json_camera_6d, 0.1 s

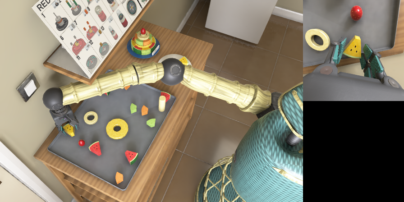R -372 116 1263, -2 54 84, -85 44 -30, 51. Camera 2036, 1 -54 -84
{"arm": {"position": [-0.372, 0.116, 1.263], "rotation": [0.529, 0.718, -0.452, -0.848, 0.438, -0.298], "gripper": 0.051}}

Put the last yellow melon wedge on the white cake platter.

{"arm": {"position": [-0.369, 0.107, 1.256], "rotation": [0.527, 0.740, -0.418, -0.844, 0.395, -0.364], "gripper": 0.048}}
